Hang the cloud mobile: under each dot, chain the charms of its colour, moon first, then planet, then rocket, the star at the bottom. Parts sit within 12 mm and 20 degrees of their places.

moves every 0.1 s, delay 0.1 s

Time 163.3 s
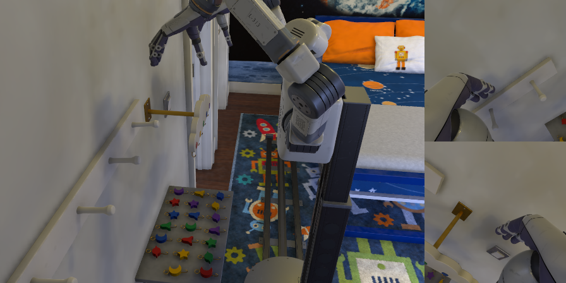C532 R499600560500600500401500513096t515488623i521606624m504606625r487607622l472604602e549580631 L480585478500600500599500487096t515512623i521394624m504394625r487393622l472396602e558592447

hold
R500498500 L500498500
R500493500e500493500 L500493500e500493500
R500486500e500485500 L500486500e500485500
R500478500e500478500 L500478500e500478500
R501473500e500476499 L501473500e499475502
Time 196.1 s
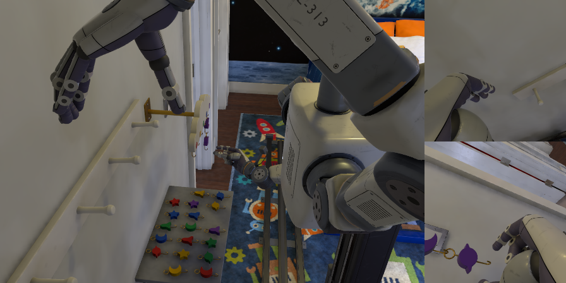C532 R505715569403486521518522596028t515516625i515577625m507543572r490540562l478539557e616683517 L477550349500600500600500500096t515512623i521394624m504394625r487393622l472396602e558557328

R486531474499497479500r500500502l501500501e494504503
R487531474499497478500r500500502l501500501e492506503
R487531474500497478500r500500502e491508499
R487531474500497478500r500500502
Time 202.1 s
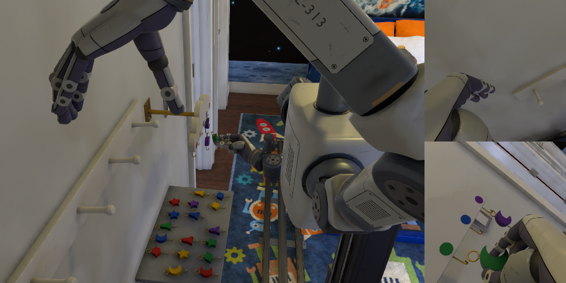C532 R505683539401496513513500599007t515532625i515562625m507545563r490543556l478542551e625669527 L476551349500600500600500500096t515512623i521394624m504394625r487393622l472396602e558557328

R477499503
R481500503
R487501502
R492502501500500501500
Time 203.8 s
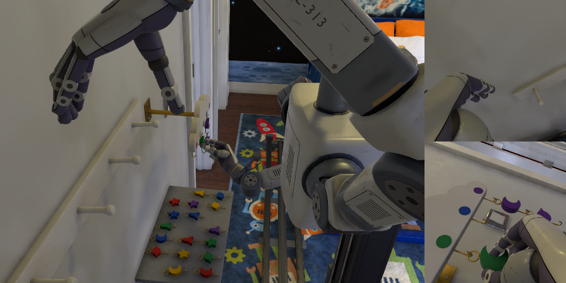C532 R493687541408462512512503599007t515532625i515562625m507545563r490543556l478542551e608686526 L476551349500600500600500500096t515512623i521394624m504394625r487393622l472396602e558557328

R502500500t500498500i500502500
R504501499t500496500i500504500
R512506494500500498500t501489500i500510500m500500502r500499502l500499501
R519514488499500495500t501486500i500514500m500499507r500496504l501497503
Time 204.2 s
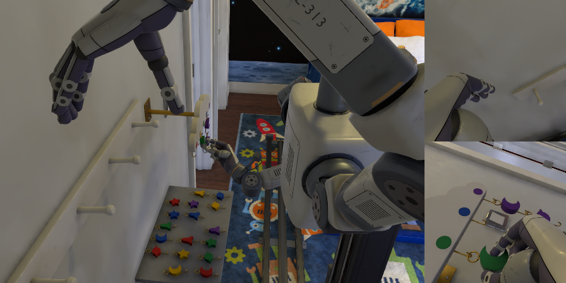C532 R494687541408463512512502599012t515528625i515565625m507545563r490543556l478542551e609686526 L476551349500600500600500500096t515512623i521394624m504394625r487393622l472396602e558557328

R519526478498501489500t500490500i500510500m500498507r500499505l500499504
R513535469497501483500m499499508r500499503l500499503e513498480
R506540463497501479500m499500505r500501505l501499506
R502540462497501478500e504504475
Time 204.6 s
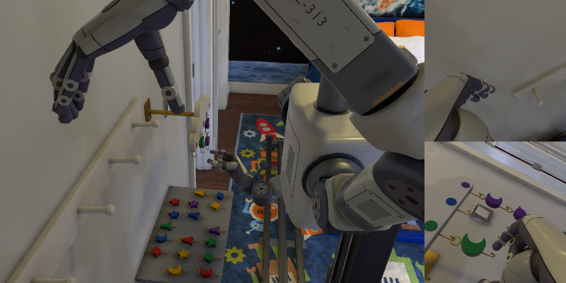C532 R500698532403479514514503599028t515517625i515577625m506543571r490541560l478540555e614683521 L476551349500600500600500500096t515512623i521394624m504394625r487393622l472396602e558557328

R500540463496501478500m500500502e498506483
R500541463496501478500r500500502e491508493
R500541463496500478500e488511496
R500540464496500479500r500499501e483514498
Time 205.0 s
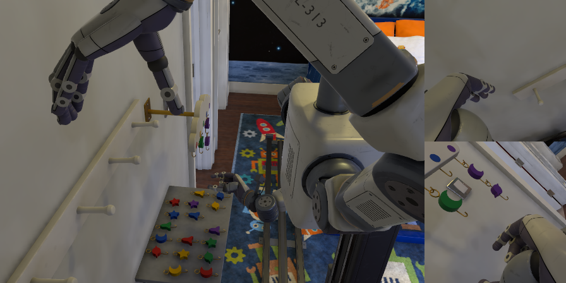C532 R500715517402508516516503599029t515517625i515577625m506543574r490541565l479539559e614686514 L476551348500600500600500500096t515512623i521394624m504394625r487393622l472396602e558557328

R500541463496501478500r500499501e479516499
R499540464496501478500e475517498
R498541463496501478500e470518497
R498541463496500478500e466519498
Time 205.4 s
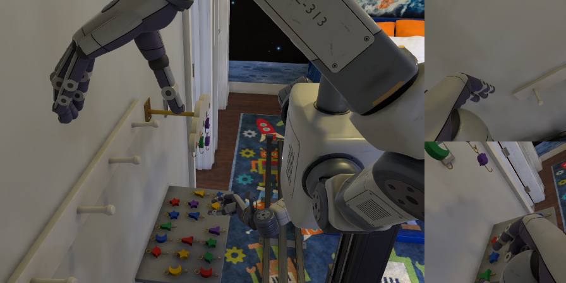C532 R501729505407533516518503598029t515517625i515577625m506543574r490540566l479539559e606692513 L476550349500600500600500500096t515512623i521394624m504394625r487393622l472396602e558557328

R499541463496500478500e466519492
R499541464496501478500e473516478
R499541464496501478500e479513466
R498540463496501478500e479510461
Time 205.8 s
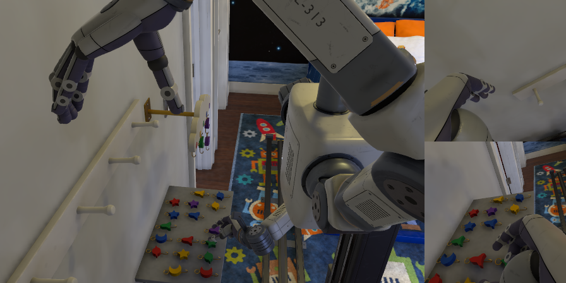C532 R501748489422561515520502598029t515517625i515577625m506543574r490540566l479539559e594699509 L476551349500600500600500500096t515512623i521394624m504394625r487393622l472396602e558557328

R498541463496501478500e477509461
R498540464496501478500e471509467
R498534470497500481500e469508479
R498524479497500486500e472506491
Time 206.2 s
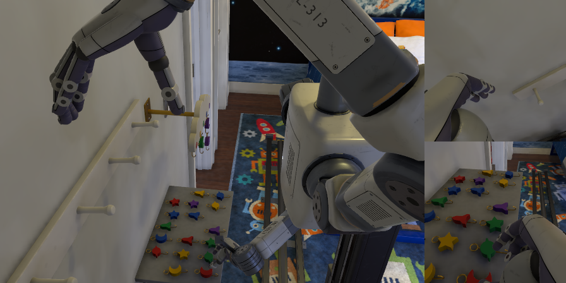C532 R501765475443581513522500598029t515517625i515577625m506543574r490540566l479539559e585702494 L476551348500600500600500500096t515512623i521394624m504394625r487393622l472396602e558557328

R499514489e483504497
R500506496499500497500e493502499
Re499500500
hold
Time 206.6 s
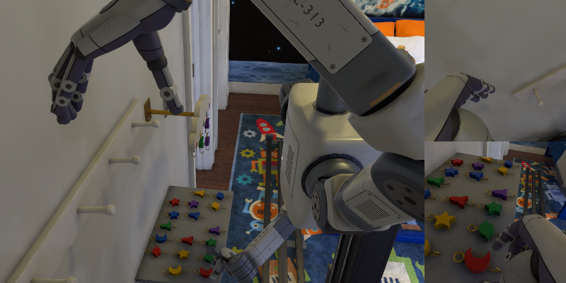C532 R501770471451586511522500598029t515517625i515577625m506543574r490540566l479539559e578704491 L476551349500600500600500500096t515512623i521394624m504394625r487393622l472396602e558557328

hold
R490504503t500506500i500495500
R482509505e481504504
R480514505i500495500e474504507
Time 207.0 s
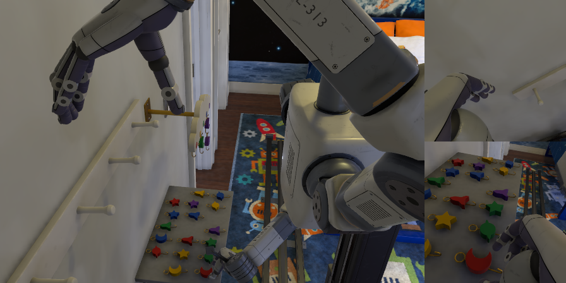C532 R499771471451586511522500598025t515519625i515575625m506543574r490540566l479539559e577704491 L476551349500600500600500500096t515512623i521394624m504394625r487393622l472396602e558557328

R486517504t500505500i500495500e478503506
R492513502t500505500i500495500
R497508501t500505500i500495500
Rt500505500i500495500
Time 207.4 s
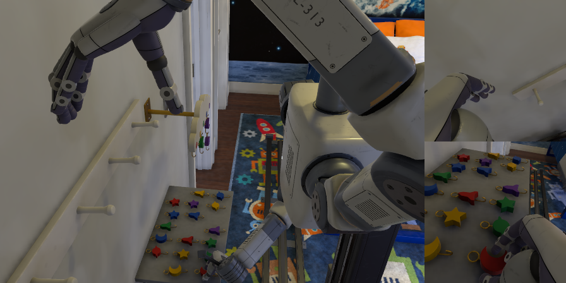C532 R494776472451586511522500598016t515525625i516569625m506543574r490540566l479539559e569705493 L476551349500600500600500500096t515512623i521394624m504394625r487393622l472396602e558557328

Rt500505500i500495500
Rt500505500i500495500
Rt500505500i500495500
hold
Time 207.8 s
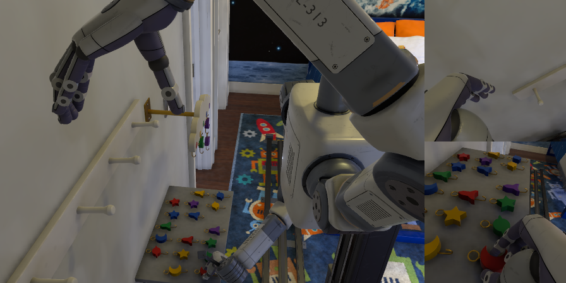C532 R494777472451586511522500598008t515530625i516564626m506543574r490540566l479539559e568705492 L476551349500600500600500500096t515512623i521394624m504394625r487393622l472396602e558557328

Rt500505498i500495498
Rt500509497i501491497m500500497r500500498l500501498
R502495500t501512496i502488496r500500497l501500497
R504486500i502489497m500500497l501500497
R506473503501499504500t501512497m500500497r500500497l501500497
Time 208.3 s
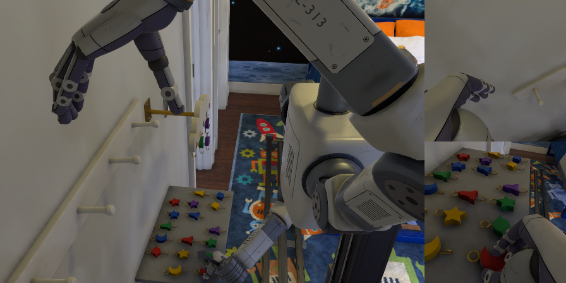C532 R494776472451587511522500598006t515532624i515562625m506544572r490540564l479539558e569705493 L476551349500600500600500500096t515512623i521394624m504394625r487393622l472396602e558557328

R507459508502499509500m500500497r500500497
R508450513503499514500m500500497l500500498e524496526
R507446518503499517500i501488496m500500497r500500497l500500498e522495531
R505447520503499519500e519494532
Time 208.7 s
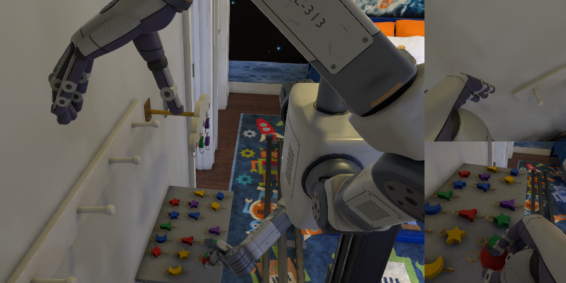C532 R497762475443581512521500598006t515532624i516562626m506544569r490540561l479539555e576705499 L476551349500600500600500500096t515512623i521394624m504394625r487393622l472396602e558557328

R504448520504499520500m500500497r500501497l500501498e518493531
R504448520504499520500e518492528
R504448519504498520500m500500497e524490520
R504447520504499520500m500501498r499501499l500501499e524489519
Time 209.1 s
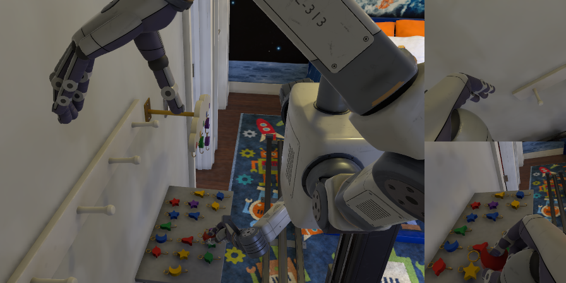C532 R498741483425564514519501598006t515532625i515562625m506544565r491541558l479540552e583702510 L476551349500600500600500500096t515512623i521394624m504394625r487393622l472396602e558557328

R505447520504499520500e525488515
R504447521504499520500e523488516
R504448521504499520500m500500499r500501499l500501499
R503448521504499520500
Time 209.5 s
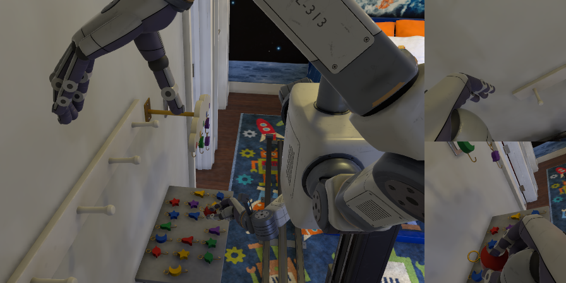C532 R499720490411543514517502599007t515532625i515562625m507545563r490542557l478541551e593697517 L476551349500600500600500500096t515512623i521394624m504394625r487393622l472396602e558557328

R503449520504499520500
R502449520504499520500
R502449520504499520500
R502453518504499518500e497489526
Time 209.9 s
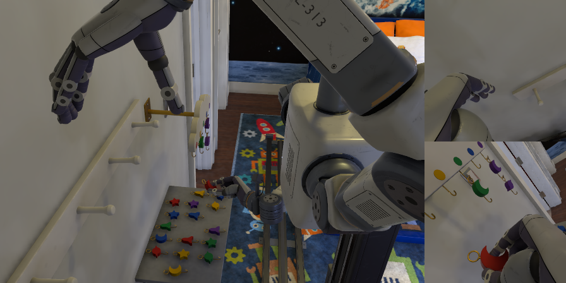C532 R500699498403518514515501599007t515532625i515562625m507545563r490542556l478542551e596693526 L476551349500600500600500500096t515512623i521394624m504394625r487393622l472396602e558557328

R503463515503499515500e496491522
R502476509502499510500e497494515
R500489504
hold
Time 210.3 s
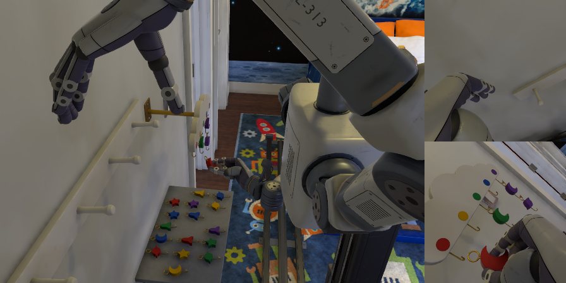C532 R501684504401499513513500599007t515532625i515562625m507545563r490542556l478542551e595690535 L476551349500600500600500500096t515512623i521394624m504394625r487393622l472396602e558557328

hold
hold
R491499502498501501500
R482499503497501502500
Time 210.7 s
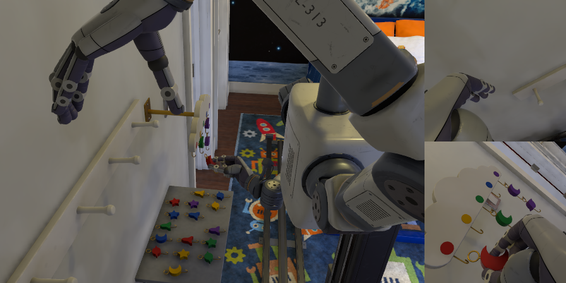C532 R500683504401496513513500599007t515532625i515562625m507545563r490542556l478542551e595689535 L476551349500600500600500500096t515512623i521394624m504394625r487393622l472396602e558557328

R478499504497501501500
R482500503
R487500502
R492502501500500501500
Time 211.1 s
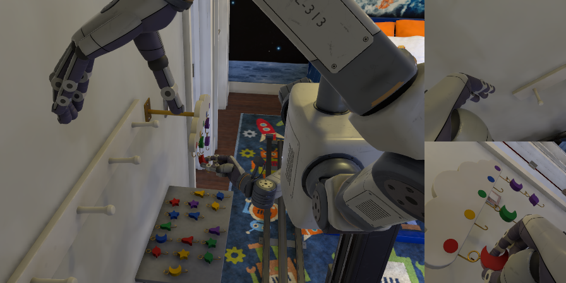C532 R494682505401496514514503599007t515532625i515562625m507545563r490542556l478542551e590693533 L476551349500600500600500500096t515512623i521394624m504394625r487393622l472396602e558557328

R494505500501500506500
R495509501502500512500
R494511501502499516500
R494511501502499517500
